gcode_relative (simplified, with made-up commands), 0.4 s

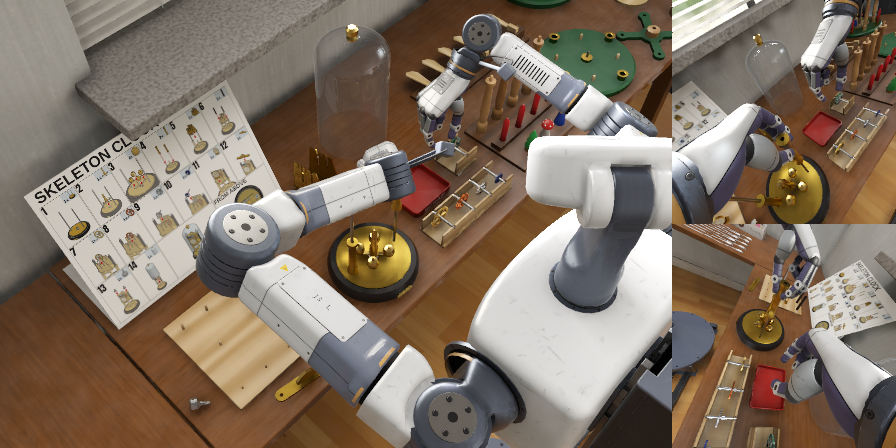R 510 -325 205, -17 5 -98, 26 97 0, 18, tips 15 24 124, 15 70 125, 7 43 74, -10 40 66, -21 39 59. L 482 -161 235, -6 -29 -96, -90 42 -7, 8, tips 15 -35 124, 24 -59 125, 6 -58 126, -10 -43 56, -22 -41 51. Base. Camera -84 528 1322, 43 -40 -81, -70 -71 -2

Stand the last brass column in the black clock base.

T1 G91 G1 X0.0 Y0.0 Z0.0 A0.0 B0.0 C0.0 S18.0
T2 G91 G1 X0.1 Y0.0 Z-57.8 A0.0 B0.0 C0.0 S0.0
